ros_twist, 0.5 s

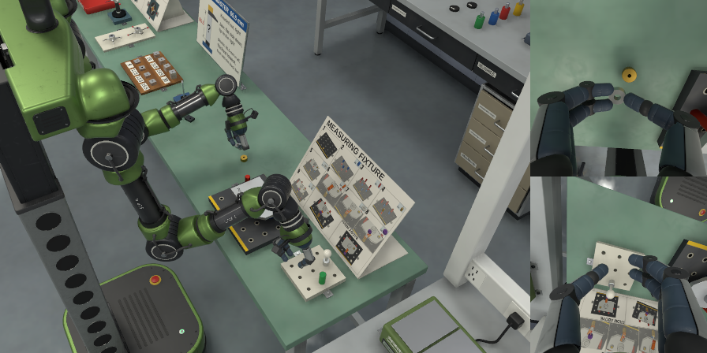R 422 -463 151, 0 0 -100, -36 93 0, 28, tips 0 -23 146, 12 22 146, -12 22 147. L 546 99 58, 0 1 -100, 0 -100 -1, 12, tips 0 15 129, 12 -15 131, -12 -14 130. Base. Camera -77 -1159 1367, 35 60 -72, 86 -50 0

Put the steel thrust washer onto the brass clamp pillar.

right_twist: {linear: {x: 0.000, y: 0.000, z: 0.000}, angular: {x: 0.00, y: 0.00, z: 0.00}}
right_gripper: {position: 0.028}
right_thumb: {thumb_x: 0.000, thumb_y: 0.000, thumb_z: 0.000}
right_index: {index_x: 0.000, index_y: 0.000, index_z: 0.000}
right_middle: {middle_x: 0.000, middle_y: 0.000, middle_z: 0.000}
left_twist: {linear: {x: -0.139, y: -0.246, z: 0.042}, angular: {x: 0.00, y: 0.00, z: 0.00}}
left_gripper: {position: 0.000}
left_thumb: {thumb_x: 0.000, thumb_y: 0.000, thumb_z: 0.000}
left_index: {index_x: 0.000, index_y: 0.000, index_z: 0.000}
left_middle: {middle_x: 0.000, middle_y: 0.002, middle_z: -0.001}
cmd_vel: {linear: {x: 0.000, y: 0.000}, angular: {z: 0.000}}
